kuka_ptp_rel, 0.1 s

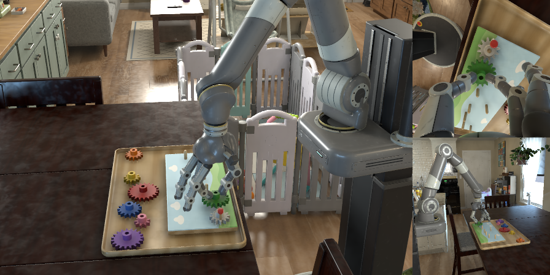R joints -17 16 -4 126 -10 43 -8, 489 101 76, 0 0 -100, 98 18 0, 17, tips 0 -21 175, 30 95 176, 0 18 177, -30 95 176. Torso joints 810. Base. Camera 815 1259 845, -22 -86 -45, -97 26 -1

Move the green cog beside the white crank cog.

PTP_REL {A1 0.02, A2 0.29, A3 0.01, A4 0.04, A5 0.13, A6 -0.38, A7 0.07}
GRIP(2.0)
